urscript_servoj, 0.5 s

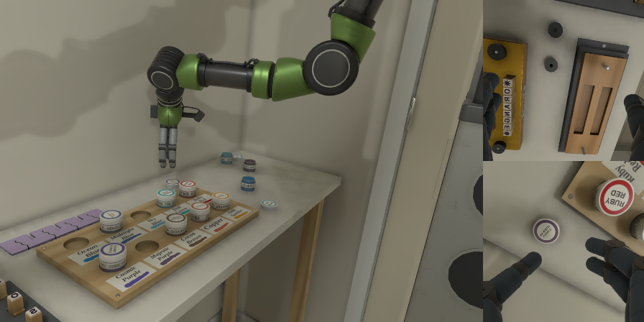R joints -20 10 80 -37 -78 -106, 545 -120 86, -2 2 -100, -63 77 2, 46, tips 0 -32 145, 12 31 146, -12 31 147. L joints 47 42 34 -28 -111 -47, 409 640 118, -7 -8 -99, -100 -5 7, 126, tips 0 75 145, 12 -74 147, -12 -74 147. Torso joints 788. Base. Camera -63 523 378, 49 -81 -31, -84 -54 8
servoj([-0.3419, 0.1820, 1.3958, -0.6448, -1.3665, -1.8480]) # right
rq_move(161) # right
set_thumb([0.000, -0.032, 0.145]) # right
set_index([0.012, 0.031, 0.146]) # right
set_middle([-0.012, 0.031, 0.147]) # right
servoj([0.8179, 0.7354, 0.5899, -0.4871, -1.9298, -0.8228]) # left
rq_move(0) # left
set_thumb([0.000, 0.075, 0.145]) # left
set_index([0.012, -0.074, 0.147]) # left
set_middle([-0.012, -0.074, 0.147]) # left
set_torso([0.788])
set_base([0.000, 0.000, 0.0000])

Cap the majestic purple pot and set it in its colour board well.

servoj([-0.2850, 0.1780, 1.3674, -0.6435, -1.2958, -1.8794]) # right
set_middle([-0.012, 0.032, 0.147]) # right
set_base([0.000, 0.000, 0.0002])
